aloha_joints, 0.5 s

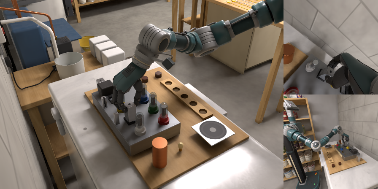R joints 57 24 -38 80 35 -81 19, 695 -116 128, 0 -2 -100, 98 19 0, 24, tips 16 27 124, 23 66 125, 7 66 125, -10 42 56, -22 42 51. Torso joints 712. Base. Camera 854 516 652, -25 -76 -60, -94 34 -4
[0.988, 0.410, -0.666, 1.392, 0.617, -1.407, 0.335, 0.25, 0.016, 0.027, 0.124, 0.023, 0.066, 0.125, 0.007, 0.066, 0.125, -0.010, 0.042, 0.056, -0.022, 0.042, 0.051, 0.712, 0.000, 0.000, 0.000]

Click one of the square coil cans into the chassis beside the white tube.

[0.977, 0.411, -0.668, 1.391, 0.611, -1.394, 0.336, 0.09, 0.018, 0.060, 0.111, 0.022, 0.049, 0.120, 0.006, 0.049, 0.118, -0.010, 0.042, 0.056, -0.021, 0.042, 0.051, 0.712, 0.000, 0.000, 0.000]
